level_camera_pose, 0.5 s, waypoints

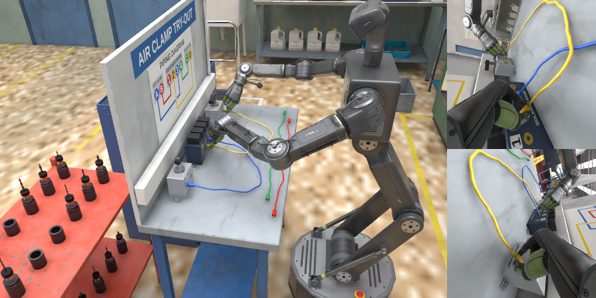R -18 935 1771, -51 86 6, -12 0 -99, 5, tips 18 32 124, 16 61 126, 7 45 63, -10 43 56, -22 42 50. L -91 933 1447, -51 85 13, -24 1 -97, 4, tips 17 -34 124, 16 -61 126, 6 -45 62, -10 -43 56, -22 -42 51. Base. Camera 996, -2 55 83, 100 4 0
R496734693449586506488500401005t500500500i500500500m500500500r500500500l500500500 L477733612449585513476501403004t500500500i500500500m500500500r500500500l500500500 B500500500

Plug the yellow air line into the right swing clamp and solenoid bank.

R499734692448585506488500401008t499499500i499503500m500499506r500498506l501498505 L481734611449585513476500403008t500503500i500497500m500501504r500501504l500501502 B499500500
